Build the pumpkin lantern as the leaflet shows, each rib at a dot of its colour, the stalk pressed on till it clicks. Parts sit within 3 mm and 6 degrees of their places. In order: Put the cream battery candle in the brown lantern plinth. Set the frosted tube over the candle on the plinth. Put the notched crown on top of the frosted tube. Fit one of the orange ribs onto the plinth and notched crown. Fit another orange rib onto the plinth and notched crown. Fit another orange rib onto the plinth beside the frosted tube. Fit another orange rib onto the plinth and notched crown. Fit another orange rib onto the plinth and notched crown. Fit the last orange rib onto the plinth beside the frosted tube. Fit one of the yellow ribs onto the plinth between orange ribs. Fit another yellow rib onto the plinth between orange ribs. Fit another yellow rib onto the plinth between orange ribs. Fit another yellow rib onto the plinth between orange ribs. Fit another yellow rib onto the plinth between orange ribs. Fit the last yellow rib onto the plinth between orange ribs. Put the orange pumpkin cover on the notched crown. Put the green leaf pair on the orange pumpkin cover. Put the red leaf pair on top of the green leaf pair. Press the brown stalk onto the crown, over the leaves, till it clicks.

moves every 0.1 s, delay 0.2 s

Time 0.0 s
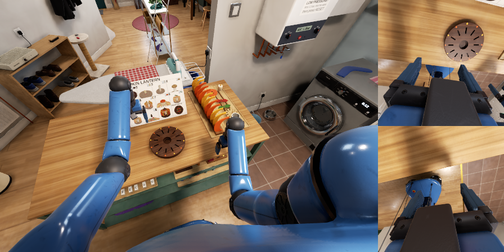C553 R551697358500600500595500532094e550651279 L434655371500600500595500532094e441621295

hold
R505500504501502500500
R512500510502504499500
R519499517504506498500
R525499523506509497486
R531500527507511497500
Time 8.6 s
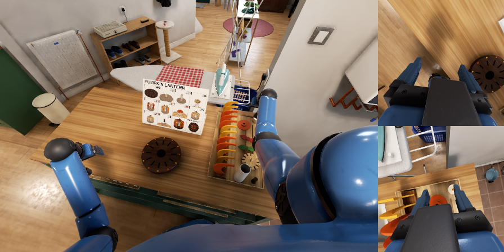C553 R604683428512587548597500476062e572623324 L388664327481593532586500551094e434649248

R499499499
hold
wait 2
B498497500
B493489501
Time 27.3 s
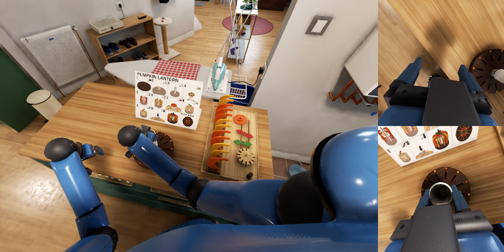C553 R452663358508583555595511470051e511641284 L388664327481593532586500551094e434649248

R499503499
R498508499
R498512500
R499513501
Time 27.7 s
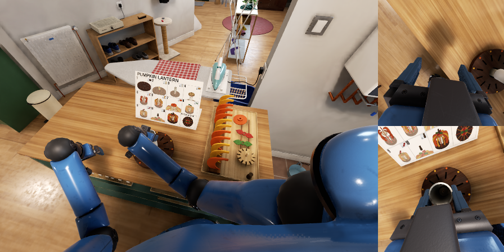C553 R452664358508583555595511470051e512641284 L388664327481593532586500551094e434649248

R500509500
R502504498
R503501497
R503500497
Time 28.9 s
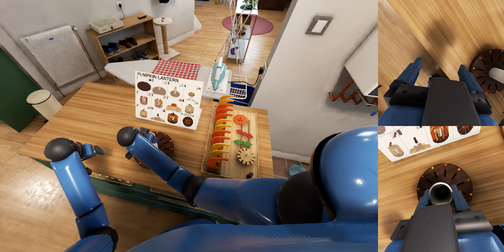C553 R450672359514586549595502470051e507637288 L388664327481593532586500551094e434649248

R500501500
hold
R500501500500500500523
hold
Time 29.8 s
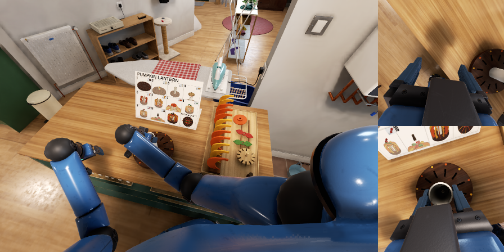C553 R450673360515587548595500470070e506637289 L388664327481593532586500551094e434649248

R500495500
R500489500
R500481500
R502476500
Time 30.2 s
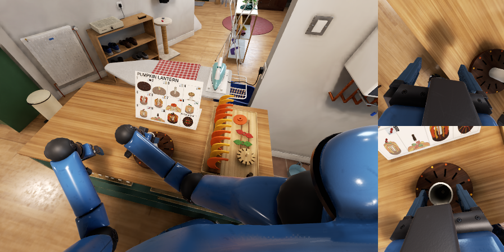C553 R450671360515586548595500470074e506637289 L388664327481593532586500551094e434649248

R509475500500500501500
R518476500501501502481
R528479499
R537483499500500501462
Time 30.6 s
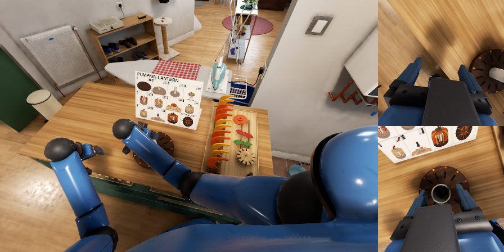C553 R453661360514587548595502470074e508637289 L388664327481593532586500551094e434649248

R545486498500500502500
R551489497
R555493497500499501500
R559496497500499501500
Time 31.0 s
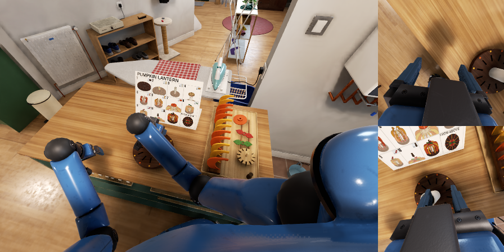C553 R470654359511587549595505469036e519643286 L388664327481593532586500551094e434649248

R563498496499500501500
R564500495
R565502495498499500500
R565504494498499500500
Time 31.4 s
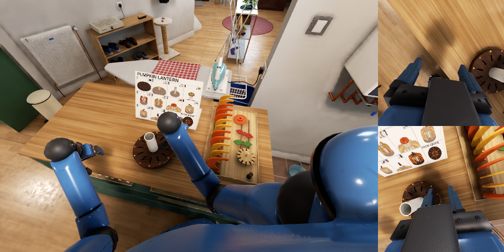C553 R496652358509587548595507471036e534649280 L388664327481593532586500551094e434649248

R565506494498499500500
R564508494497499500500
R564511493496499499500
R563513492496499499500
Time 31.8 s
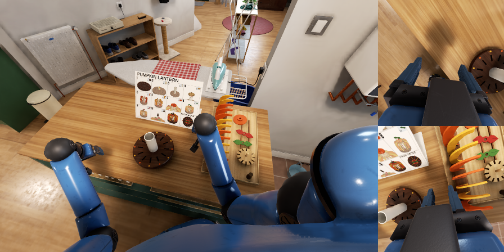C553 R525654356507589545596507473036e546652271 L388664327481593532586500551094e434649248

R560516492497499499500
R557519493497499499500
R552523492496498499500
R547526492496498499500
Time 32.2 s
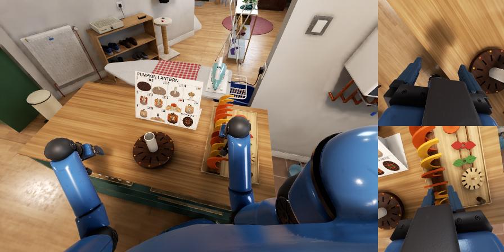C553 R552660353506591541597505474036e550653264 L388664327481593532586500551094e434649248

R541528493496498498500
R535529494497498498500
R527528494497499499500
R520525495498499499500
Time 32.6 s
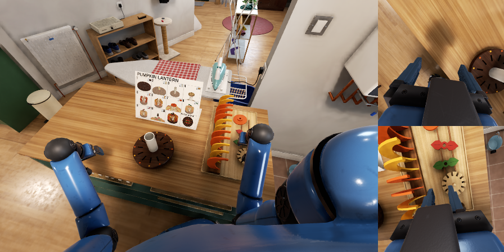C553 R572672351506593536597502478036e550653260 L388664327481593532586500551094e434649248

R511521498
R503516500
R500511500
R500507500
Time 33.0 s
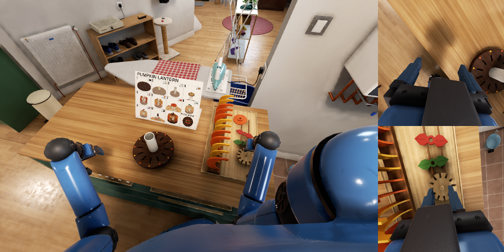C553 R579682349507594534598501479036e549653258 L388664327481593532586500551094e434649248

hold
hold
hold
R500505501
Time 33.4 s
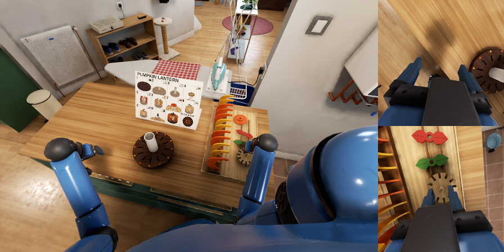C553 R579685349507594534598500479036e549653258 L388664327481593532586500551094e434649248

R500511502
R499517501
R499521500
R500517500
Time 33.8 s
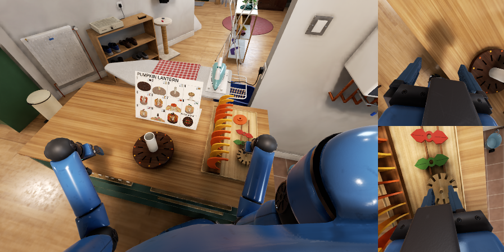C553 R579688350507594534598500479036e549653257 L388664327481593532586500551094e434649248

R501509500500500500464
R500504500
hold
hold
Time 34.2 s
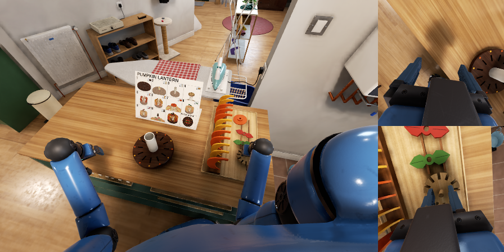C553 R579694350507594534598500479036e548653256 L388664327481593532586500551094e434649248

hold
hold
R500499500
R500496500
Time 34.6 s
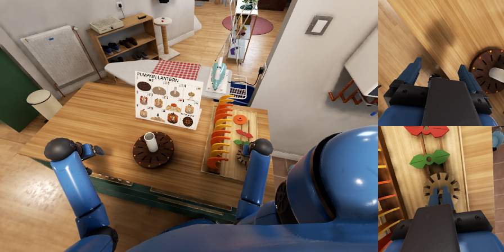C553 R579695350507594534598500479011e548653256 L388664327481593532586500551094e434649248

R500492500
R500487500
R500480500
R497471501501500501500
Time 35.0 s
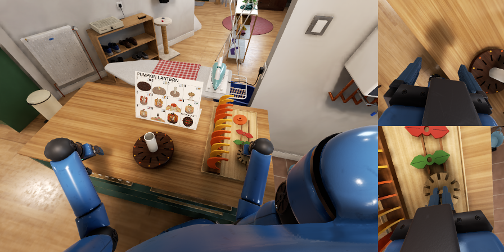C553 R579692350507594534598500479011e548653257 L388664327481593532586500551094e434649248

R492462501502500502500
R486456502503501502500
R480453504504501503500
R473453505505500503500
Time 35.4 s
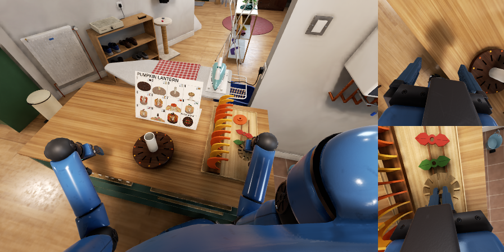C553 R577678350505593536598502479011e549653259 L388664327481593532586500551094e434649248

R466455505505500503500
R457462507505499503500
R448470508504498503500
R441477508504498502500
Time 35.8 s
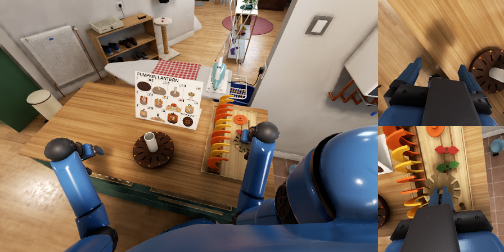C553 R564658352502590543597508478011e550653265 L388664327481593532586500551094e434649248

R437483508504497502500
R435488508503497502500
R434492508502497501500
R434496508502496500500
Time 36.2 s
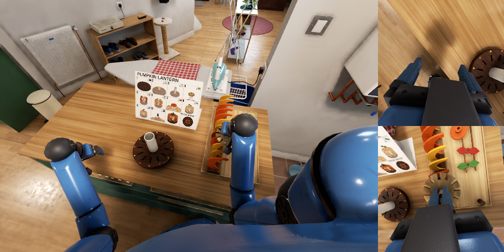C553 R538649355499588548598511482011e547652271 L388664327481593532586500551094e434649248

R433498507501496500500
R433500506500496500500
R433502506499496499500
R433503505497497498500
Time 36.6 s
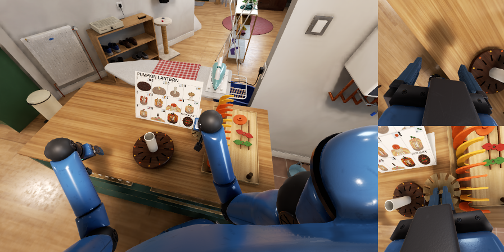C553 R508647358497587549599511487011e538650279 L388664327481593532586500551094e434649248

R434504504496497498500
R435505504496496498500
R437505503495497498500
R443505502494497497500
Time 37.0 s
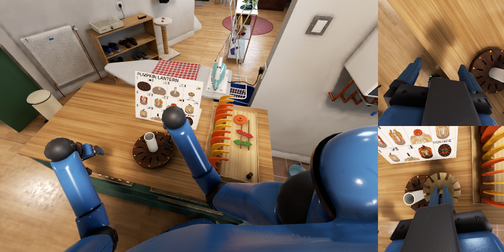C553 R480648359498589545599507491011e522644288 L388664327481593532586500551094e434649248

R449505501494497497500
R458507500494498498500
R468509500495499498500
R482510500
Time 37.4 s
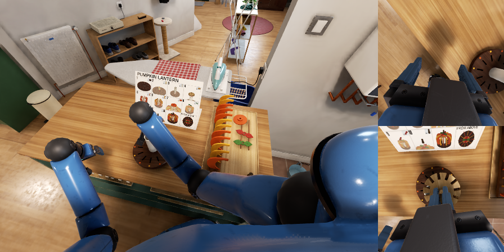C553 R456651360501593537600501494011e508635294 L388664327481593532586500551094e434649248

R495511500
R500511499
R501508499
hold
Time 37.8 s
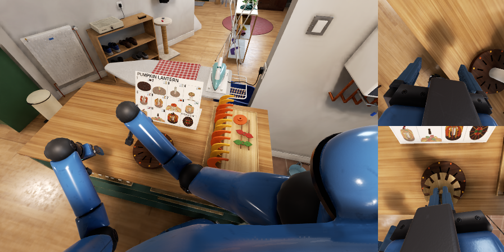C553 R449656359502594534600500495011e506634295 L388664327481593532586500551094e434649248

R500501500
hold
hold
R500500499
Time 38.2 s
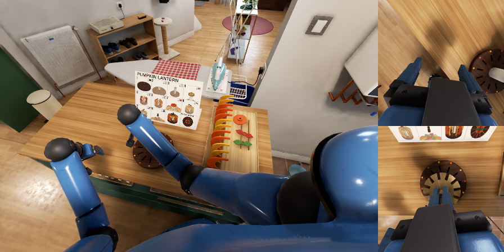C553 R449657359502594534600500495011e506634294 L388664327481593532586500551094e434649248

R500502499
R500508499
R501512500
R500508500
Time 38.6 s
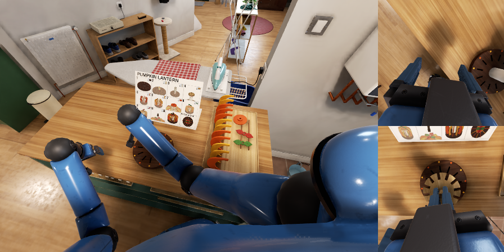C553 R449658359502594534600500495011e506635294 L388664327481593532586500551094e434649248

R500502500
hold
hold
R500501500499500500523
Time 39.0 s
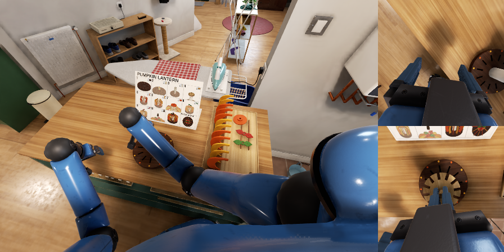C552 R449661359502594534600500495011e507635294 L388664327481593532586500551094e434649248

hold
hold
hold
hold
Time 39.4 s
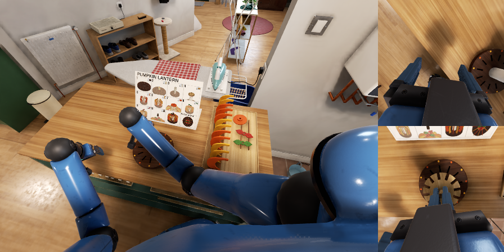C552 R449661359502594534600500495012e507635294 L388664327481593532586500551094e434649248

hold
hold
hold
R500496500
R500492500
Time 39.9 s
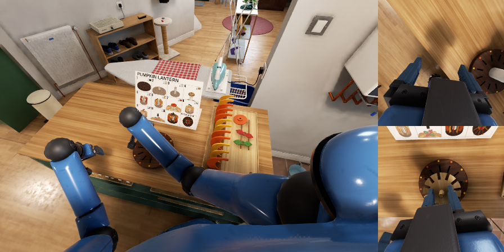C553 R449661359502594533600500495034e507635294 L388664327481593532586500551094e434649248

R500486500
R500480500
R505478504500502501500
R513480511501506504500
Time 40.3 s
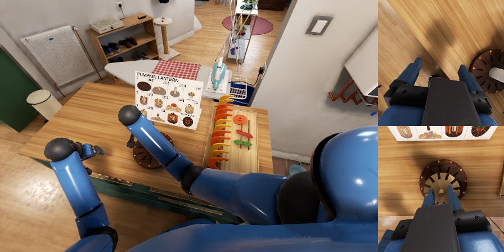C553 R449657359502594533600500495034e505633295 L388664327481593532586500551094e434649248

R523484519501511506494
R533488524500515507500
R541493529499519508488
R546497532498521509500
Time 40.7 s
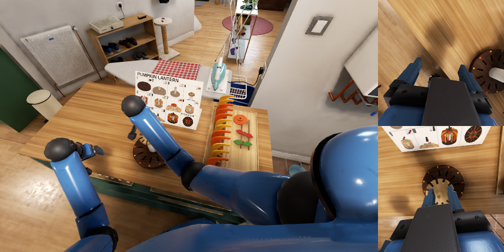C552 R456649366500594534598507483034e509633300 L388664327481593532586500551094e434649248

R550500532497523510500
R553501532497525510500
R556503533496527509500
R556504532494528508500
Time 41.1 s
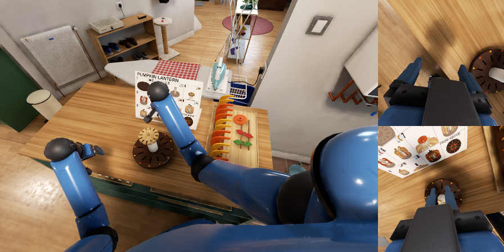C553 R477648380497595531585519451022e519634307 L388664327481593532586500551094e434649248

R556505531493528507500
R557506530493528506500
R558506529493528505500
R557506528492528505500
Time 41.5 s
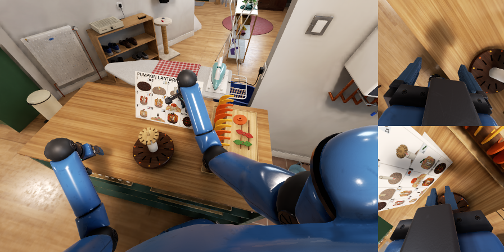C553 R502650395497597523554521418022e530630317 L388664327481593532586500551094e434649248

R556507527492527504500
R556508526493525502500
R553508524493522501500
R548509522493520500500
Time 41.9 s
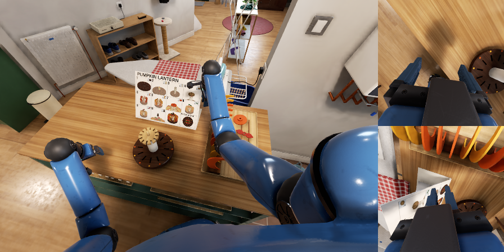C553 R527653408498599511514511402022e541621329 L388664327481593532586500551094e434649248

R541510519494517499500
R532510515496513499500
R521511509498508499500
R508513504
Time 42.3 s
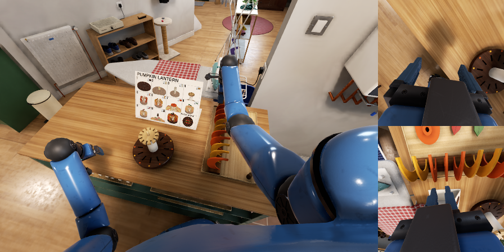C553 R547658417499600501484501401022e549608338 L388664327481593532586500551094e434649248

R500512501
R499508500
R499504500500500500500
hold
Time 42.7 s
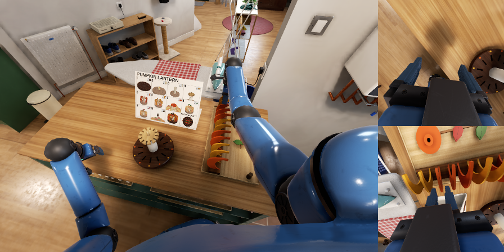C553 R551663419500600500480500402022e550606340 L388664327481593532586500551094e434649248

R500500500
hold
hold
R500504500501500500500
R499511501
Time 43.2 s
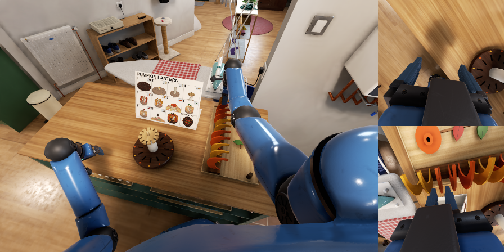C553 R551664419500600499480499402022e550606340 L388664327481593532586500551094e434649248

R499521501
R500527501
R500522500
R500511500501500500478
